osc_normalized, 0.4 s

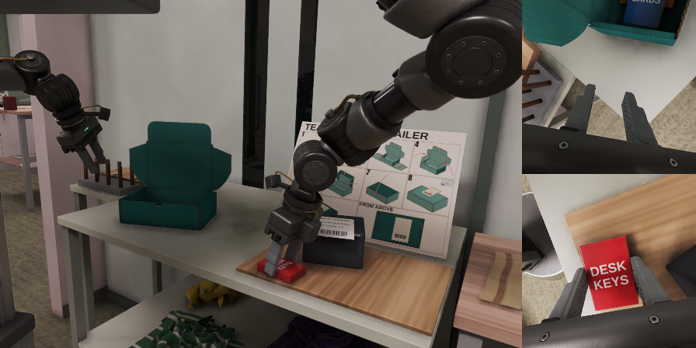R 284 -338 29, 14 26 -96, 87 -49 0, 52. L 526 190 143, 41 -18 -90, -91 2 -42, 34. Base. Camera -385 -404 350, 96 16 -22, 17 -99 3

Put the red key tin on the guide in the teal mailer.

[0.009, 0.011, 0.350, -0.003, -0.131, -0.001, 0.12, 0.000, 0.000, 0.000, 0.000, 0.000, 0.000, 0.39, 0.000, 0.000, 0.000]
